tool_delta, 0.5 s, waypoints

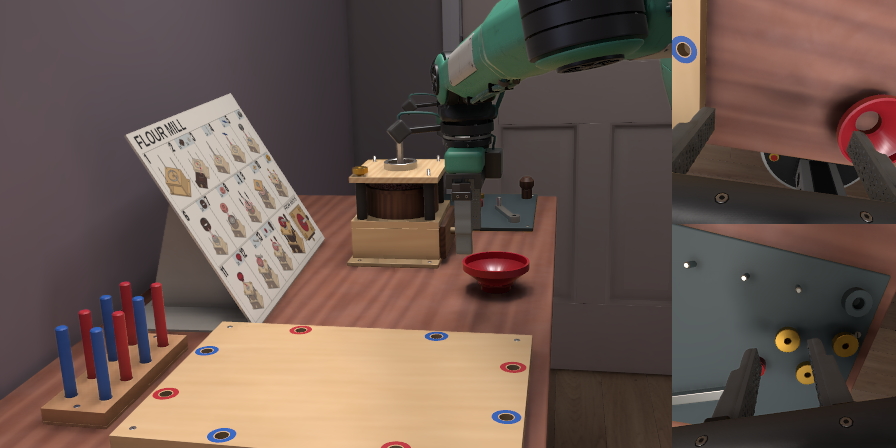R 225 380 1745, 0 100 -1, -14 1 99, 39. L 162 328 1125, 0 100 0, 25 0 97, 110. Base. Camera 1253, -1 26 96, 100 6 0

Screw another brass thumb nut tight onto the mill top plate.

R493503507500500496500 L500500500 B500500500
